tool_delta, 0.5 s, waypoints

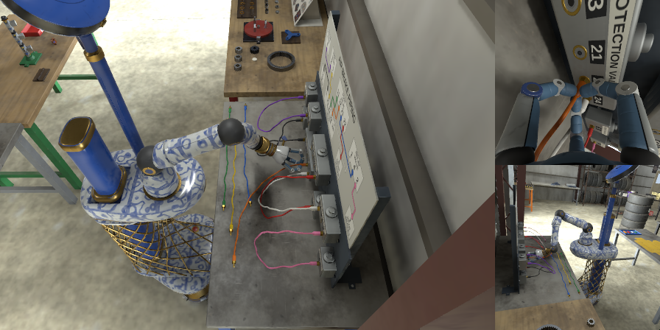R 213 1231 898, 88 44 -21, 21 -74 -64, 8, tips 0 -10 133, 11 6 129, -13 4 133. Base. Camera 1305, -2 81 59, 100 3 0

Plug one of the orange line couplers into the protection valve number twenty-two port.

R498500498500500500492t500513491i487493492m520491486 B501500500
